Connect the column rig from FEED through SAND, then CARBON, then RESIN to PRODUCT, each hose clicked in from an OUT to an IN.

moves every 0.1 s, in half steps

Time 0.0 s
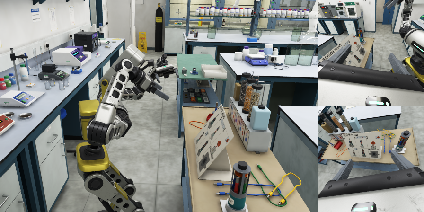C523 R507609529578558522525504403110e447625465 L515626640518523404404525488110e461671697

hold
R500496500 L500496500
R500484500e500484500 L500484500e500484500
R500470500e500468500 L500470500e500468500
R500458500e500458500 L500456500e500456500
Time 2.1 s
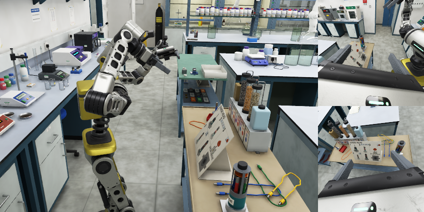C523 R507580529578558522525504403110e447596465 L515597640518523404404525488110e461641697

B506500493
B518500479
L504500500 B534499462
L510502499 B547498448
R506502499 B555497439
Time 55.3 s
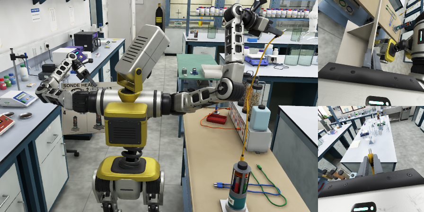C523 R621540527593533518519500402015e567588485 L407635629569567473512452413003e351631580

B556500498
L500498500 B562500498
B566500498
B568500498
B568500498
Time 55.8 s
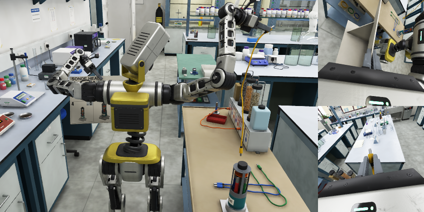C523 R622540561593533517518500402015e568588518 L409635664569567472511452413003e353631614

R501500498 B566500498
B562500498
B557500499
B551500499
B543500499
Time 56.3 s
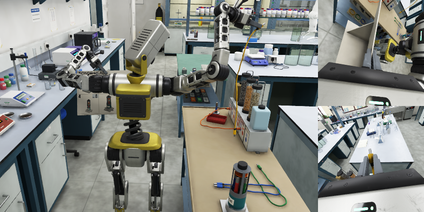C523 R623541589593533516518499402015e569588550 L411635694569567472511452413003e354631647

B533500499
B523500499
B512500499
hold
hold
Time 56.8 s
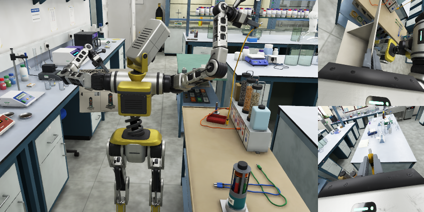C523 R624541599593533516517500402015e569588560 L411635704569567471511452413003e355631658

hold
hold
hold
hold
hold
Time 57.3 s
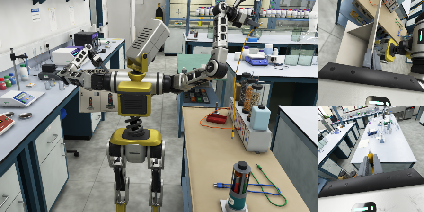C523 R624540599593533516517500402015e569588560 L411635704569567471511452413003e355631658

hold
hold
hold
hold
hold
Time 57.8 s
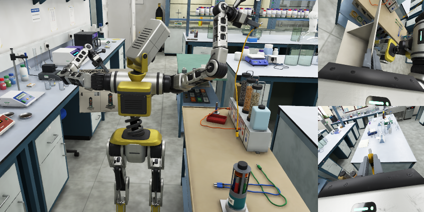C523 R624540599593533516517500402015e569588560 L411635704569567471511452413003e355631658

hold
R500526500
R500556500500500503500
R503586503499500507500
R503606505496500512500
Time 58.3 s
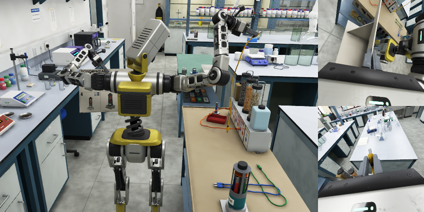C523 R624554599592536516517500401015e572596558 L411635704569567471511452413003e355631658

R504620508494502513500
R502624510495502516500
R500626513493500518500
R499626517491500518500
R499626520491502518500
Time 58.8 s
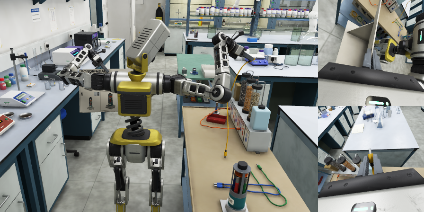C523 R625588603586549512516495401015e576618554 L411635704569567471511452413003e355631658

R498626522491504518500
R498624524489502520500
R496624527491502521500
R495622532491502521500e491530495
R494620536489504520500e500522503
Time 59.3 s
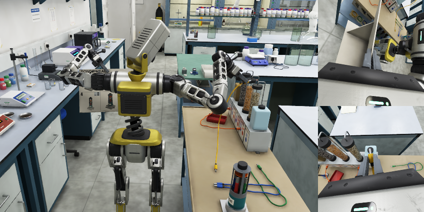C523 R624621610577564504515489402015e573630552 L411635704569567471511452413003e355631658

R495620542488504521500e508510506
R494618546491504521500e514504511
R493614551492504519500e524498522
R492610555492504519500e531478528
R491606562493506518500e543464540
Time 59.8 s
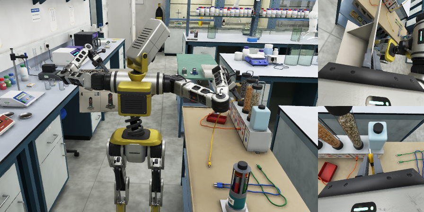C523 R622650622565575496513483402015e578630556 L411635704569567471511452413003e355630658

R490604566495506516500e552476560
R491598575497506516500e556494574
R492594581500506516500
R494586587503506513500
R496582592504508508500
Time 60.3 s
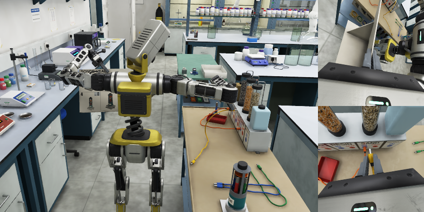C523 R620678645553584490509483402015e592626576 L411635704569567471511452413003e355631658

R497574600508508506500
R498568604512508504500
R501562607514506501500
R505558612517506498500
R510552616520506498500
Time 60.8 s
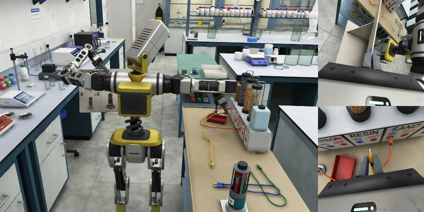C523 R621696674552586496501494400015e600626605 L411635704569567471511452413003e355631658

R516548618522506498500e497504603
R520544619525506494500e489502599
R524542617525504494500
R526538608521504496500
R527536594517504498500
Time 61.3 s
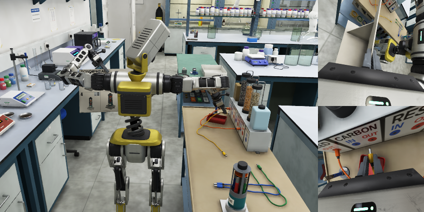C523 R626708704555583509496513401015e596628633 L411635704569567471511452413003e355631658

R523530570513502500500
R515520545
R508508522503498503500
hold
R503500500
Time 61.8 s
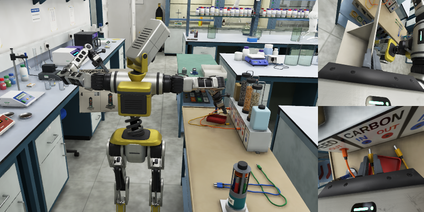C523 R629712712554583513496518402015e592632642 L411635704569567471511452413003e355631658

hold
hold
R503500503
R508500506
R513500506498500499500
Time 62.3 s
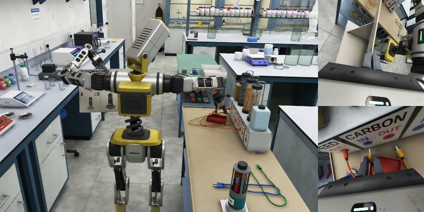C523 R631712713554583513496517402015e591633643 L411635704569567471511452413003e355631658

R516500503
R516500500
R514500498
R513500500
R513500500
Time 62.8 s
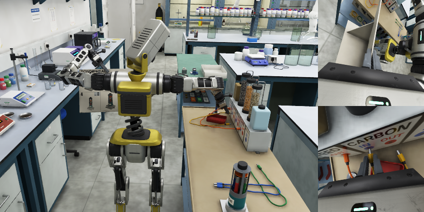C523 R634712713554583512496517401015e590634644 L411635704569567471511452413003e355631658

R514500498
R514500498
R518500497
R522500498
R525500497
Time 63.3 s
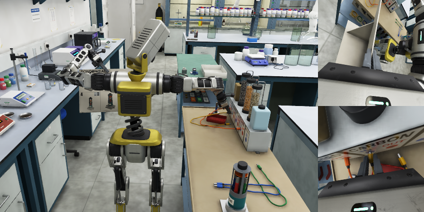C523 R637712713553584512496517401015e590634644 L411635704569567471511452413003e355631658

R525500497
R528500497
R528500497
R528498497
R520498498
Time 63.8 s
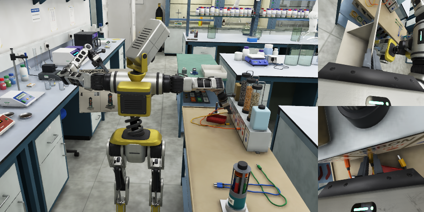C523 R639713713552585512497516401015e590635645 L411635704569567471511452413003e355631658

R511498499
R503498500502502494500
R497498497
R494498498
hold
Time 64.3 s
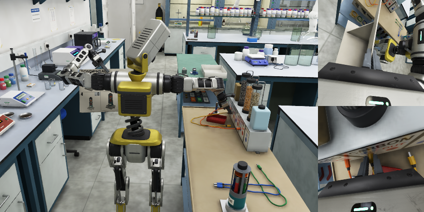C523 R639712713554583513496518402015e590634644 L412635704569567471511452413003e355631658

hold
hold
R493500499
Re498490506
R493500499499500502513
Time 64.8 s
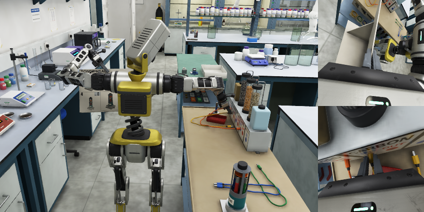C523 R639712713555583513496518402015e590634644 L412635704569567471511452413003e355631658

R496500499
R501498498500500500500
R493486492498502499500
R473472483496502499504
R450464460487500500500
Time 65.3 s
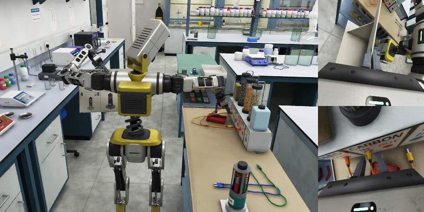C523 R634708710555583510496515401032e592631642 L411635704569567471511452413003e355631658

R436464436476500501500
R431482416474500500500
R432504406481496498500
R438524411490496497500
R446536423498496496500
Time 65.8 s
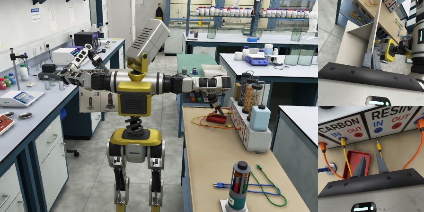C523 R617708689556583499499500400032e597627628 L411635704569567471511452413003e355631658

R460540445500498497500
R476534463
R489520481498500499500
hold
hold
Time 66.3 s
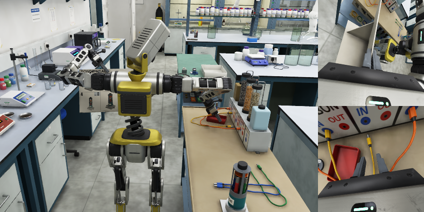C523 R612713682558581500499500400032e598629625 L411635704569567471511452413003e355631658

hold
R526510500500498500496
R550520502
R562530499500498500500
R561534501
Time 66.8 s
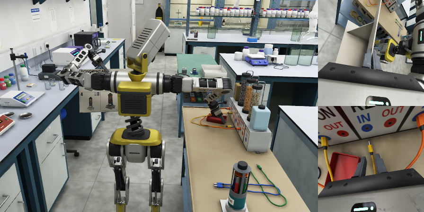C523 R621717682558581500501500400028e598630625 L411635704569567471511452413003e355631658

R551534500500498500500
R536532500
R523530500
R514524501
R506514499
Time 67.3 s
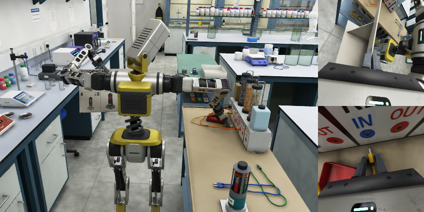C523 R630726682558582501501500400028e597633628 L411635704569567471511452413003e355631658

R501504498500500500473
hold
hold
hold
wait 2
R498476490502500501500
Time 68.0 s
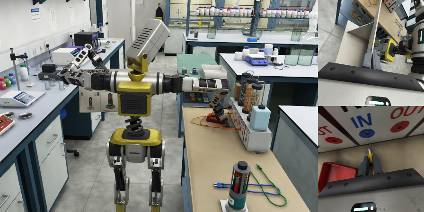C523 R630726682558582501501500400014e597633628 L411635704569567471511452413003e355631658

R495448478504502501500
R490428451510502498500
R488424426514502498500
R490424407520504498500e500474354
R493432397520504498500e483482343 Le502502501
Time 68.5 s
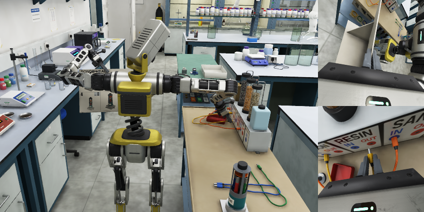C523 R628707664559580510499512401014e600625602 L411636704569567471511452413003e355631658

R495456385516504500500e467488350
R497486379509504502500e456486372
R498522388503504503500
R498546406
R499550435499500502500
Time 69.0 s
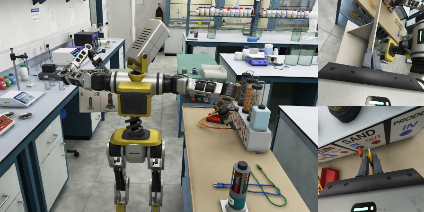C523 R627709637559580513496518402014e591622573 L411635704569567471511452413003e355631658

R500542462
R501524483e500508500
R501508496e498508496
hold
hold
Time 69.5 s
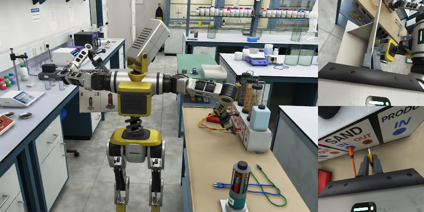C523 R627713633558580512496518402014e590623572 L411635704569567471511452413003e355631658

R510498500
R520498501497500500500
R522500502
R517500501
R514500498
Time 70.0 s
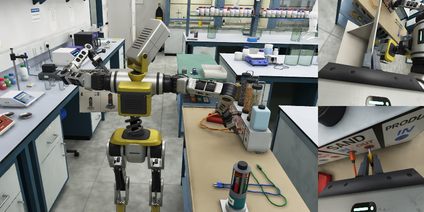C523 R631713634558580511496517401014e591622573 L411635704569567471511452413003e355631658

R513500497
R511500499
R514500498
R518500499501500498500
R521500499
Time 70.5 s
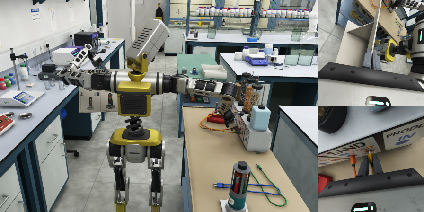C523 R634713633558581512496517402014e591621574 L411635704569567471511452413003e355631658

R524500499
R524500499
R527500499
R524500499
R521500499
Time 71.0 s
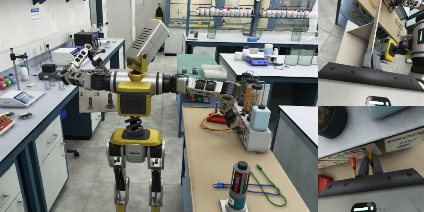C523 R636713633557581512496517402014e591621574 L411635704569567471511452413003e355631658

R520500498
R511500499e498510496
R503500500
R497500500
R493500499
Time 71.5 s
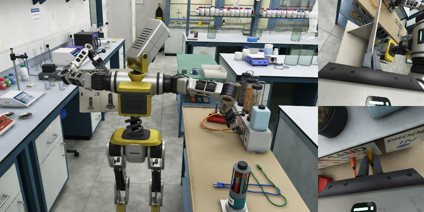C523 R636713633559580512496517402014e591622573 L412635704569567471511452413003e355631658

hold
hold
R497500500500500500513
R498498499500502500514
R489486494506510505500
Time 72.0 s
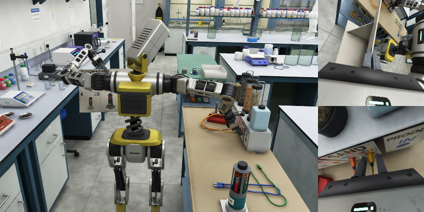C523 R636713633559580512496517402028e591622573 L411635704569567471511452413003e355631658

R478474485513522513500
R467462468517536517500
R459456452520548516500e458494441
R458460441520556516500e452500438
R461466437520560516503e451498443
